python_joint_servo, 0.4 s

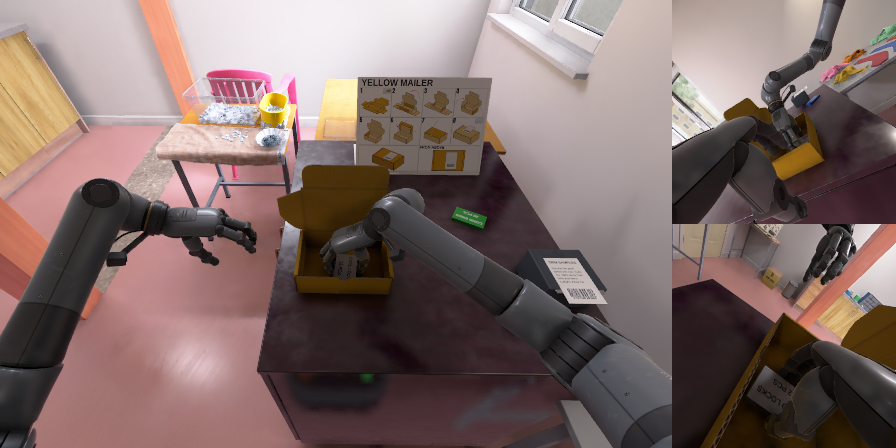R joints 38 31 -43 91 71 -67 -38, 560 -23 883, 0 1 -100, 13 99 1, 54, tips 16 12 124, 27 82 124, 6 82 125, -13 42 57. L joints 12 39 3 106 95 -85 -56, 518 216 993, 7 -37 -93, -18 91 -38, 72, tips 17 -3 123, 28 -91 125, 6 -91 125, -13 -41 67. Torso joints 721. Base. Head 0 46. Camera 131 0 1477, 70 0 -72, 0 -100 0
right.servo_j([0.655, 0.539, -0.750, 1.589, 1.231, -1.162, -0.667])
right.gripper.move(0.054)
right.move_thumb(0.016, 0.012, 0.124)
right.move_index(0.027, 0.082, 0.124)
right.move_middle(0.006, 0.082, 0.125)
right.move_ring(-0.013, 0.042, 0.057)
left.servo_j([0.213, 0.679, 0.046, 1.845, 1.655, -1.485, -0.981])
left.gripper.move(0.072)
left.move_thumb(0.017, -0.003, 0.123)
left.move_index(0.028, -0.091, 0.125)
left.move_middle(0.006, -0.091, 0.125)
left.move_ring(-0.013, -0.041, 0.067)
torso.move(0.721)
base.move(0.000, 0.000, 0.000)
head.move(0.000, 0.801)

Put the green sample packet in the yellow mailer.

right.gripper.move(0.076)
right.move_thumb(0.016, 0.000, 0.124)
right.move_index(0.028, 0.093, 0.124)
right.move_middle(0.006, 0.094, 0.125)
right.move_ring(-0.013, 0.041, 0.064)
left.move_middle(0.006, -0.090, 0.125)
